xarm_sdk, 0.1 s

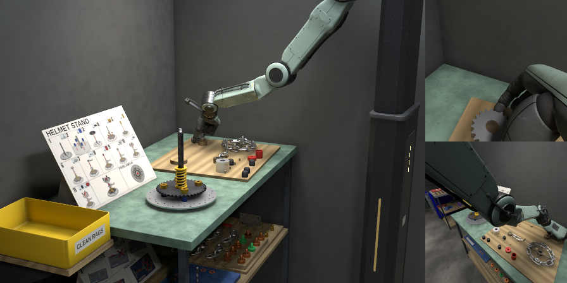R 756 -116 32, 43 2 -90, 8 -100 2, 35, tips 20 19 148, 20 93 150, 8 53 78, -13 50 69. Camera -607 2163 763, 48 -84 -27, -87 -49 0
arm.set_servo_cartesian([755.6, -116.0, 31.5, 178.8, -25.2, 5.1])
arm.set_gripper_position(259)
arm.move_thumb(20.2, 18.6, 148.4)
arm.move_index(20.2, 93.1, 149.8)
arm.move_middle(8.2, 52.5, 77.6)
arm.move_ring(-13.4, 50.0, 69.4)

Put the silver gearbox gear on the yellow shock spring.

arm.set_servo_cartesian([754.8, -116.6, 37.4, 178.6, -25.1, 5.2])
arm.set_gripper_position(150)
arm.move_thumb(21.2, 46.2, 143.5)
arm.move_index(22.9, 68.2, 144.9)
arm.move_middle(8.2, 53.3, 76.8)
arm.move_ring(-13.4, 50.6, 68.1)
